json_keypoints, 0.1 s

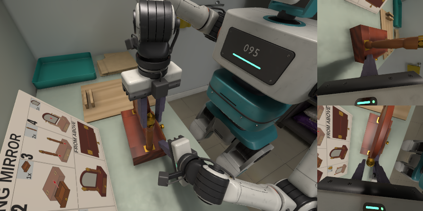R 456 -6 1036, 0 0 -100, -100 -4 0, 36. L 408 1 879, -1 -80 -60, -2 -60 80, 0. Base. Camera 576 244 1367, -35 -62 -70, -89 45 6
{"right": {"points": [455.6, -5.3, 1156.1, 483.9, -4.4, 1036.1, 427.8, -6.8, 1036.0]}, "left": {"points": [409.8, 97.2, 951.2, 407.9, -4.7, 887.1, 408.3, 7.3, 871.1]}, "base": [0.0, 0.0, 0.000]}

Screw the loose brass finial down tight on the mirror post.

{"right": {"points": [453.3, -6.1, 1155.1, 477.9, 7.9, 1035.1, 429.5, -20.6, 1035.0]}, "left": {"points": [410.1, 95.3, 942.6, 408.0, -5.2, 876.3, 408.2, 7.2, 860.5]}, "base": [-0.2, 0.0, 0.000]}
